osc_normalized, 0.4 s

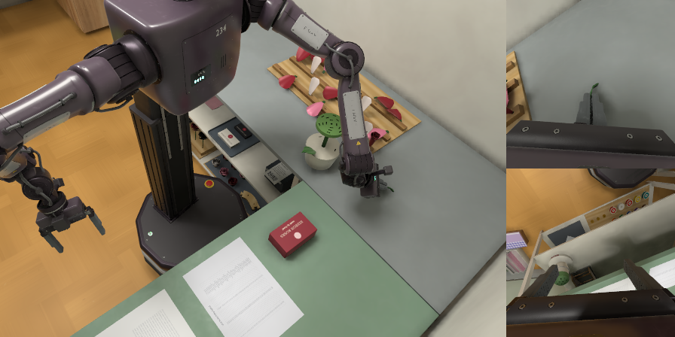R 68 -451 830, 42 0 -91, 42 89 19, 110. L 608 352 790, 42 66 -63, 61 -72 -34, 2. Base. Camera 669 -525 1822, -34 48 -81, 75 65 8

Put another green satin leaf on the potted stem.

[0.000, 0.000, 0.000, 0.000, 0.000, 0.000, -1.00, 0.001, 0.001, 0.139, 0.000, 0.000, 0.000, 1.00, 0.000, 0.000, 0.000]
